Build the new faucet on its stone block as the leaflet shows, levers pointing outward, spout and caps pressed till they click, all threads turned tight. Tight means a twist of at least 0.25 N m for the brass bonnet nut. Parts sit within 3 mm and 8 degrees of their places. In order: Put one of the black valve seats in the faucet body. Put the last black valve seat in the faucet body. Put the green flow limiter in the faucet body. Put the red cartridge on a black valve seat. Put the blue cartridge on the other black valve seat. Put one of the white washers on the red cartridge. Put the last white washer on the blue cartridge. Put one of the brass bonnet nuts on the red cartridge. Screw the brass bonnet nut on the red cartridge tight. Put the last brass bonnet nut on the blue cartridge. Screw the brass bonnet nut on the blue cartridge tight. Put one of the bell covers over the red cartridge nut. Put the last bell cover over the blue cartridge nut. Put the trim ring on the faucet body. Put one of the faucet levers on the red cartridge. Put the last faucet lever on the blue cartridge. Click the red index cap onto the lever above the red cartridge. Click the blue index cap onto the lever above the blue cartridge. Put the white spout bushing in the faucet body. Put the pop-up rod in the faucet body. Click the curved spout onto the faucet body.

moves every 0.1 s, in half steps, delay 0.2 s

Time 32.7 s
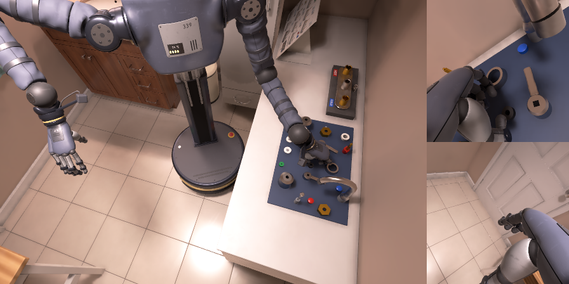C561 R377675336500600500522500402096t515488623i521606624m504606625r487607622l472604602e334578411 L587745354500600500401500516019t517477606i517429608m506457574r490460566l479461560e540696436

L498510504500502500500
L496520508
L496526508
L498528502
L500526500
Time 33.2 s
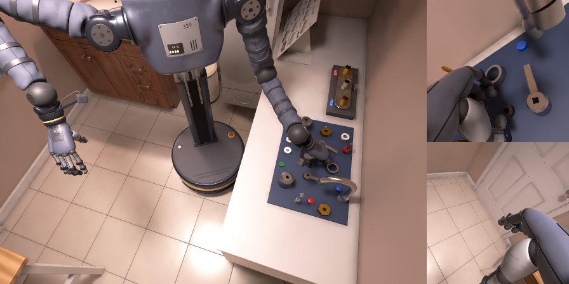C561 R377675336500600500522500402096t515488623i521606624m504606625r487607622l472604602e334578411 L587747355500600500402500517019t517477606i517429608m506457574r490460566l479461560e539696437

L500520498
hold
L500502500
L500500502
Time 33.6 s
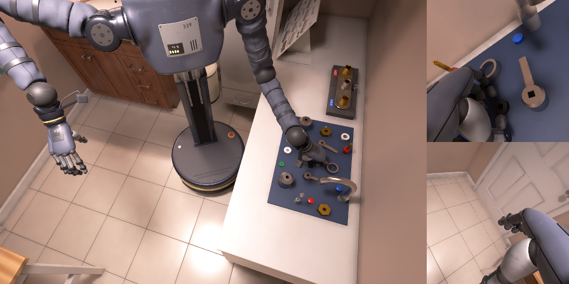C561 R377675336500600500522500402096t515488623i521606624m504606625r487607622l472604602e334578411 L586752355500600500402500517019t517477606i517429608m506457574r490460566l479461560e538697437

Lt500495500i500505500
hold
Li500505500
Li501505500
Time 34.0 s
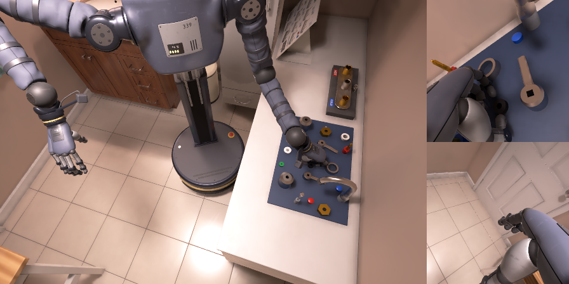C561 R377675336500600500522500402096t515488623i521606624m504606625r487607622l472604602e334578411 L586753355500600500402500517018t517476606i517430608m506457574r490460566l479461560e538697437

Li501505500
Lt501498500i501505500
Lt500497500i500505500
Lt500500499i500501499
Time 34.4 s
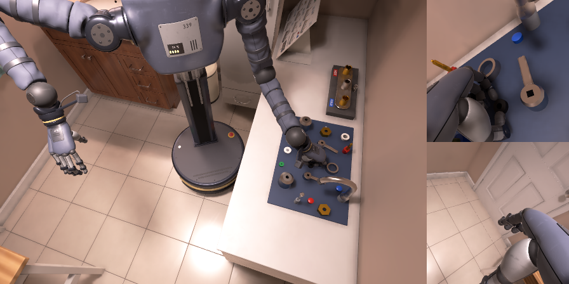C561 R377675336500600500522500402096t515488623i521606624m504606625r487607622l472604602e334578411 L586753355500600500402500517010t517472606i518437608m506457574r490460566l479461560e538697437

Lt500498498i500503498m500500499r500500499l500500499
Lt501496498i501505497m500500497r500500497l501500497
hold
Lt500496498m500500497r500500497l501499497
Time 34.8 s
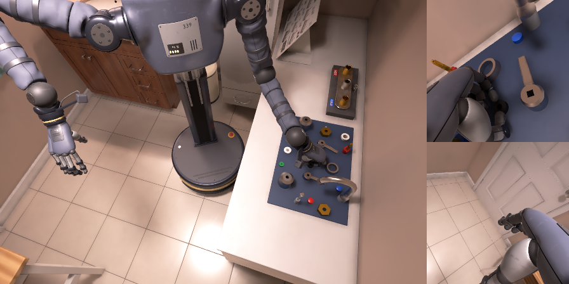C561 R377675336500600500522500402096t515488623i521606624m504606625r487607622l472604602e334578411 L586753355500600500402500517009t517472606i518438608m506457574r490460566l478461559e538697437

Lt500496498m500500497r500500497l501499497
Li501506497m500500497
Lm500500497r500500497l500500498
L500492500e508498502
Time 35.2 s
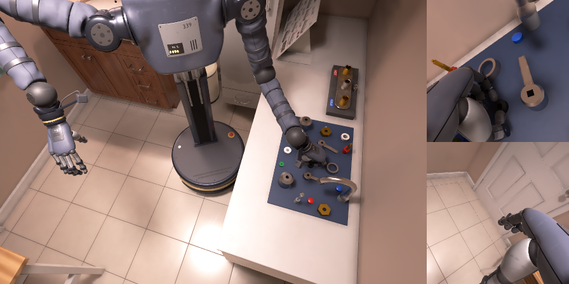C561 R377675336500600500522500402096t515488623i521606624m504606625r487607622l472604602e334578411 L586753355500600500402500517009t518471607i518438608m506457570r490460562l479460556e538697437

L500476500m500500497r500499497l500500498
L502452500
L502424500
L509414514m500499498r500499498l500499499
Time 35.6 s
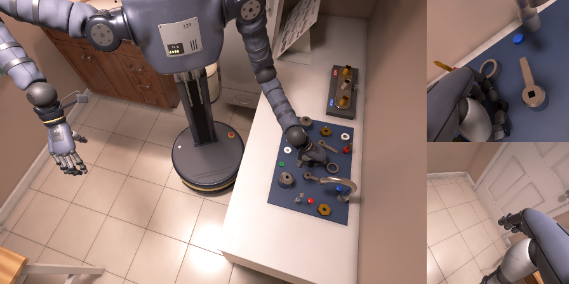C561 R377675336500600500522500402096t515488623i521606624m504606625r487607622l472604602e334578411 L586750355500600500402500517009t518471607i518438608m506457566r490460559l479460553e539696438

L526422539
L543444566
L554470585t499496497m500499499r499499499l500499499e531482572
L558488591
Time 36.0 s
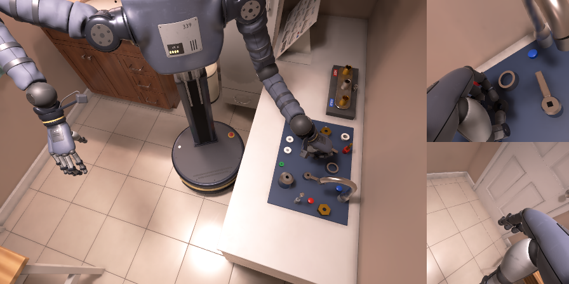C561 R377675336500600500522500402096t515488623i521606624m504606625r487607622l472604602e334578411 L589734359500600500401500517009t518471607i518438608m506456564r490458557l478459552e542696441

L559492593
L559492593
L559490593
L560490591
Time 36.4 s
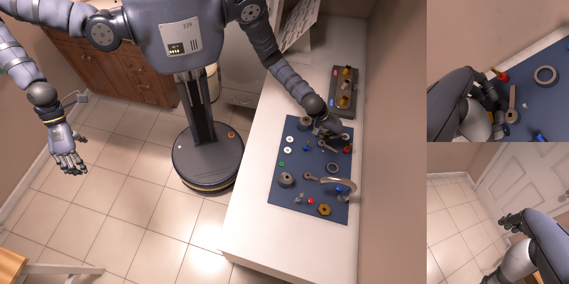C561 R377675336500600500522500402096t515488623i521606624m504606625r487607622l472604602e334578411 L601729378500600500402500517009t517471607i518437608m506455563r490458556l478458551e547691457

L559492593
L559492593
L559492593e509462561
L557492593
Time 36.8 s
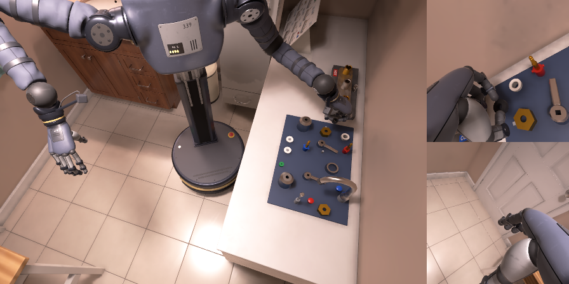C561 R377675336500600500522500402096t515488623i521606624m504606625r487607622l472604602e334578411 L614727398500600500402500518009t517471607i518437608m506455563r489458556l478458551e549685472

L559492593
L558494589
L556496587
L543506568
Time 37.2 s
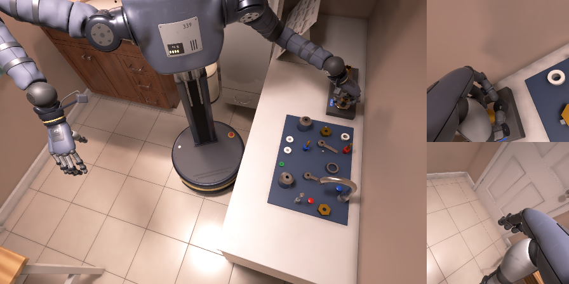C561 R377675336500600500522500402096t515488623i521606624m504606625r487607622l472604602e334578411 L627726418500600500402500518009t517471607i518437608m506455563r489458556l478458551e550677484

L524524537
L509528514
Lt499497498r500499500
Lt499499498i501504498m500500501r500500501l501500501
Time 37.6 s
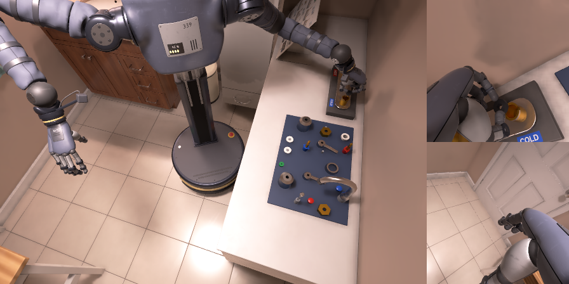C561 R377675336500600500522500402096t515488623i521606624m504606625r487607622l472604602e334578411 L636727432500600500402500518009t517471607i518437608m506455563r489458556l478458551e551673489

Lm500501503r500500503l501501502
Lm500501504r500501503l501501503
L498506498500502500500t500499499r500501503
L498518498
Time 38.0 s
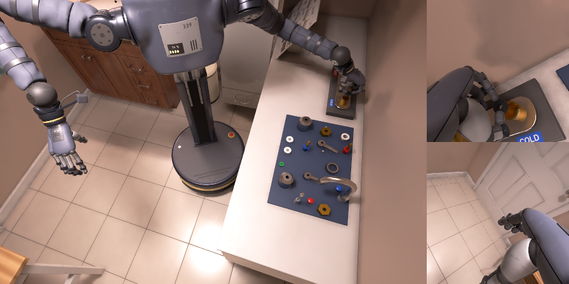C561 R377675336500600500522500402096t515488623i521606624m504606625r487607622l472604602e334578411 L636729432500600500402500517009t517471606i518438608m506455564r490458557l478459552e551673489

L498524498500500502500
L498520498
L498516500
L500512500
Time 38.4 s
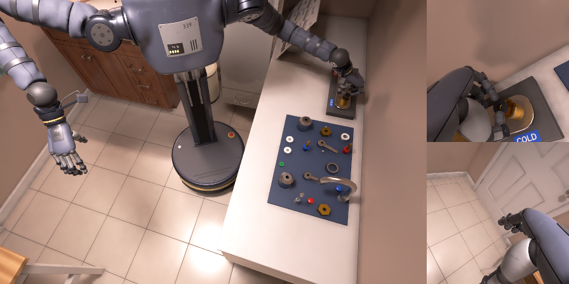C561 R377675336500600500522500402096t515488623i521606624m504606625r487607622l472604602e334578411 L636732432499600500402499518009t517471606i518438608m506456567r490459560l479459554e550674488

L500508500
L502504500
hold
L498500500
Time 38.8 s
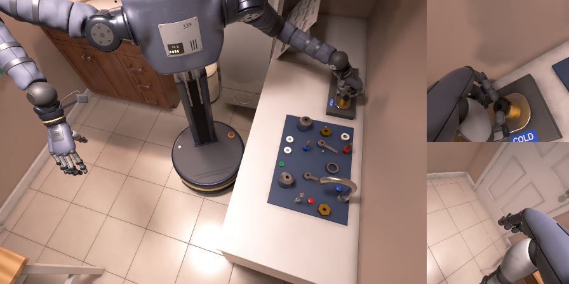C561 R377675336500600500522500402096t515488623i521606624m504606625r487607622l472604602e334578411 L636735432499600500402499518009t517471606i518438608m506456567r490459560l479459554e550675487

hold
L500502502
L500504502
L500504500
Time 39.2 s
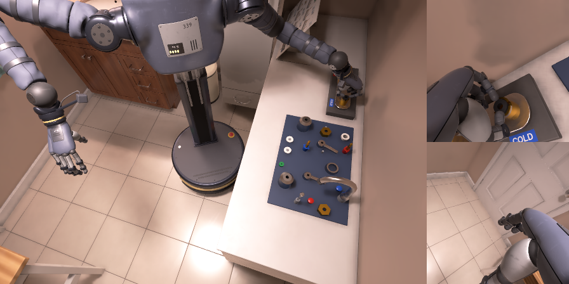C561 R377675336500600500522500402096t515488623i521606624m504606625r487607622l472604602e334578411 L636735432499600500402499518009t517471606i518438608m506456567r490459560l479459554e550675487

hold
hold
hold
Li500502499
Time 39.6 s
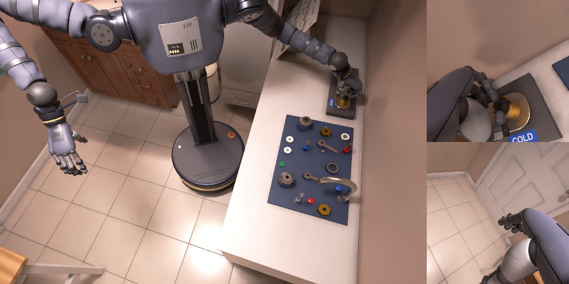C561 R377675336500600500522500402096t515488623i521606624m504606625r487607622l472604602e334578411 L636736432499600500402499518009t517471606i518438608m506456567r490459560l479459554e550675487

Lt501500500i500501500
Lt500502500i500498500
Lt500503501i500497500
Lt499503500i499495500m500500501r500500501l500500501
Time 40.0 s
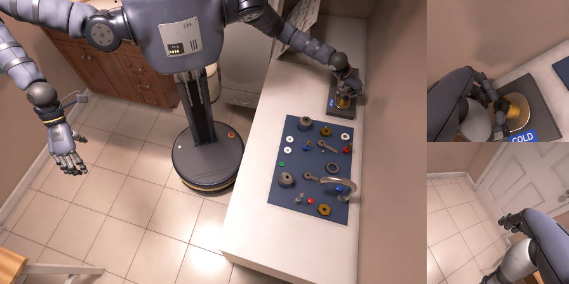C561 R377675336500600500522500402096t515488623i521606624m504606625r487607622l472604602e334578411 L636736432499600500402499518009t517471606i518438608m506456567r490459560l479459554e550675487

Lt500501500m500501504r500501503
Lm500501505r500501504l500500503
Lm500500505r500502503l500500502
Lr500500502
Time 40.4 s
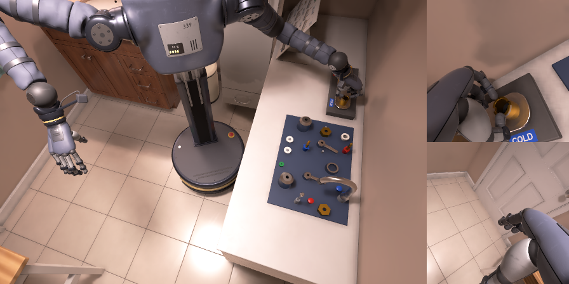C561 R377675336500600500522500402096t515488623i521606624m504606625r487607622l472604602e334578411 L636736432499600500402499518014t517474607i517433608m506456568r490459561l478459555e550675487

Lm500500502r500500502l500500502
hold
Lm500500501
Lr500500501l501501501
L500492500
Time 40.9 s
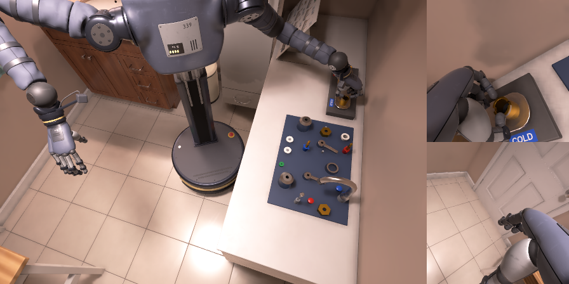C561 R377675336500600500522500402096t515488623i521606624m504606625r487607622l472604602e334578411 L636736432499600500402499518014t517474607i517433608m506457574r490460565l478460558e550675487

L498474500
L492450492t500502500i500497500l500501501e505482516
L479428479
L460430460500504500500t500502500
L439454443500514500500
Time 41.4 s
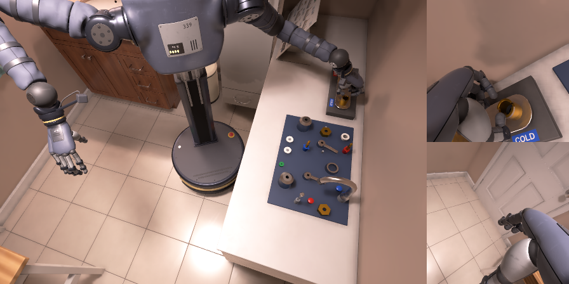C561 R377675336500600500522500402096t515488623i521606624m504606625r487607622l472604602e334578411 L635730431499600500402499518015t517474607i517432608m506457574r490460566l479461559e551674489

L427482430500518500500
L422500426500516500500
L422508424500516500500e493520484
L422510422500516502500e497520480
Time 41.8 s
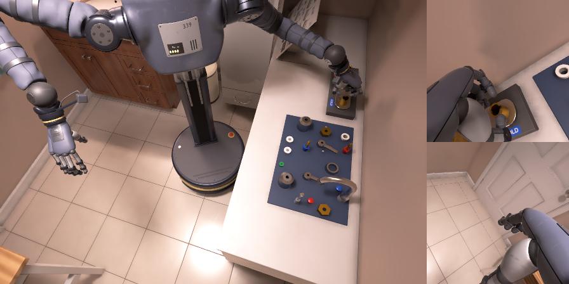C561 R377675336500600500522500402096t515488623i521606624m504606625r487607622l472604602e334578411 L623720420500600500403500526018t517476607i517430608m506456574r490460566l478461560e549673490

L422510422500516502500e497522472
L420510424500514500500e494526468
L420508424500514500500
L420508424500516500500
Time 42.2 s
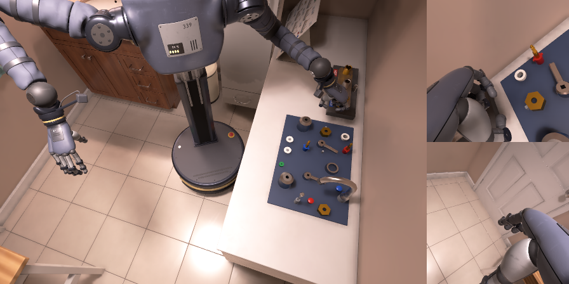C561 R377675336500600500522500402096t515488623i521606624m504606625r487607622l472604602e334578411 L606722403500600500407500537018t517476607i517430608m506456574r490460566l478461560e548678485

L422508424500516500500
L422510424500514502500
L422510424500514502500
L422508424500516500500
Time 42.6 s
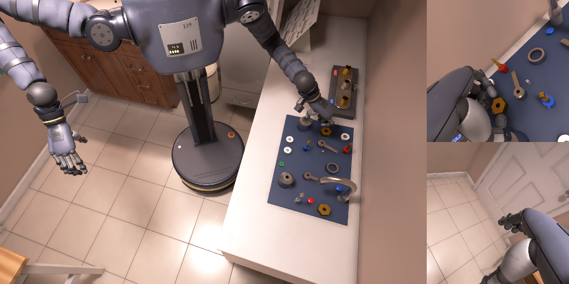C561 R377675336500600500522500402096t515488623i521606624m504606625r487607622l472604602e334578411 L589724387500600501412500547018t517476607i517430608m506456574r490460566l478461560e546685476

L422510424498516500500e491524443
L420512424498518500500
L427520432500516500500
L441534443500512502500
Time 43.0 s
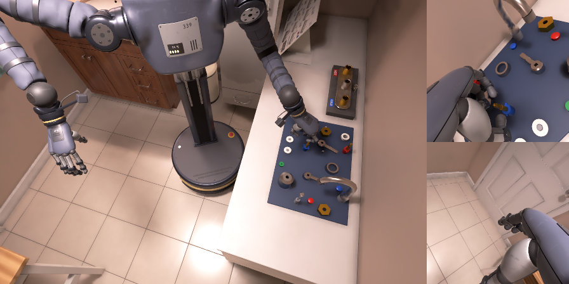C561 R377675336500600500522500402096t515488623i521606624m504606625r487607622l472604602e334578411 L571726371500600500417500556018t517476607i517430608m506456574r490460566l478461560e543691464

L456550458500508502500
L469566470
L483566483
L494554494
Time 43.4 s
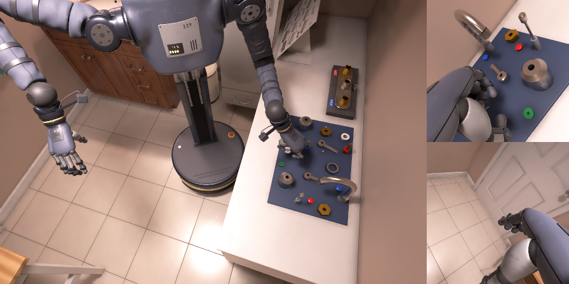C561 R377675336500600500522500402096t515488623i521606624m504606625r487607622l472604602e334578411 L558733358500600501423500564018t517476607i517430608m506456574r490460566l478461560e539695454

L498534500
L500516502
hold
hold
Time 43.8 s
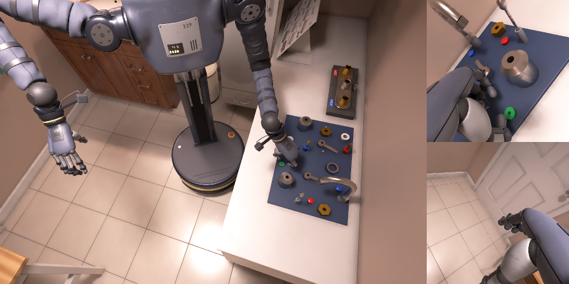C561 R377675336500600500522500402096t515488623i521606624m504606625r487607622l472604602e334578411 L556744356500600501423499564018t517476607i517430608m506456574r490460566l478461560e535696453

hold
L498510504
L498520508
L498526506500500498500
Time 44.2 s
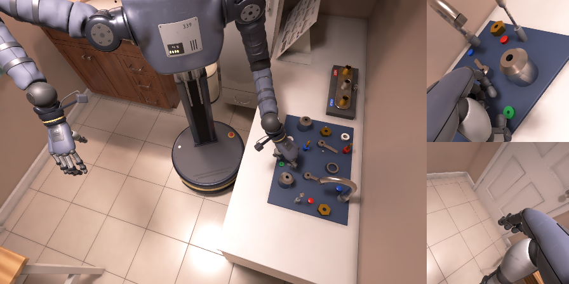C561 R377675336500600500522500402096t515488623i521606624m504606625r487607622l472604602e334578411 L556745356500600500423500564018t517476607i517430608m506456574r490460566l478461560e535696453

L498528502
L498526500e502498500
L500520500
L502510500
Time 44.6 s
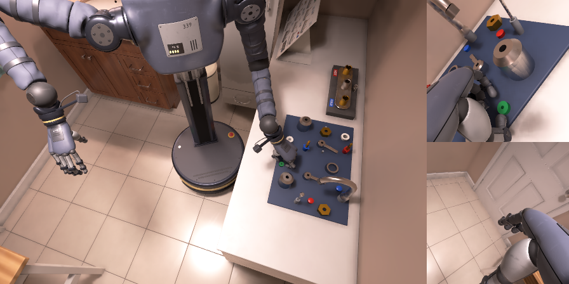C561 R377675336500600500522500402096t515488623i521606624m504606625r487607622l472604602e334578411 L555751357500600500423500564018t517476607i517430608m506456574r490460566l478461560e534697454

hold
L500500500
Lt500495500i500506500
hold
Li501506500
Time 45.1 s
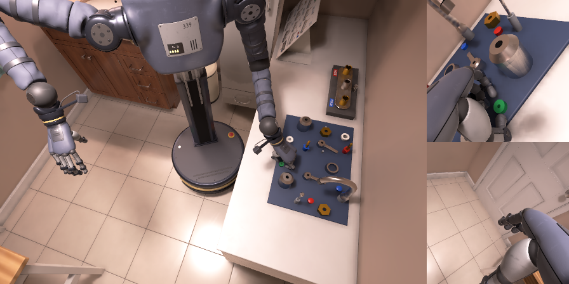C561 R377675336500600500522500402096t515488623i521606624m504606625r487607622l472604602e334578411 L555753357501600500423500564018t517476607i517430608m506456574r490460566l478461560e534696454

Li501506500
Li501506500
Lt500498500i500506500
Lt500497500i500506500
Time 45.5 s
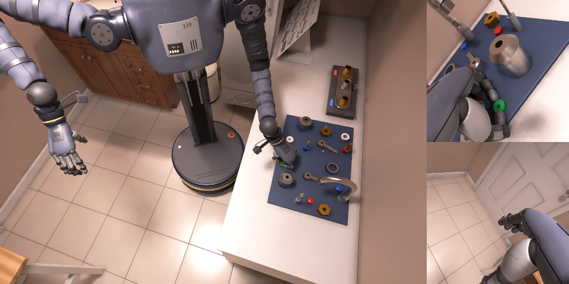C561 R377675336500600500522500402096t515488623i521606624m504606625r487607622l472604602e334578411 L555753357501600500423500564009t517471607i518438608m506456574r490460566l478461560e534696454

Lt500499499i500502498r500500499l501500499
Lt501496497i501504496m500500497r500500497l501500498
Li501505496l501500497
Lm500500497r500500497
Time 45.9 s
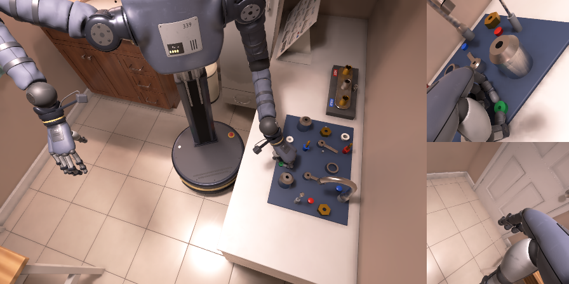C561 R377675336500600500522500402096t515488623i521606624m504606625r487607622l472604602e334578411 L555752357501600500423500564008t517471607i518440609m506456574r490460566l479461559e534696453

Lm500500497r500500497l501500497
Lm500500497r500500497
hold
Lm500500497r500500497l500500498
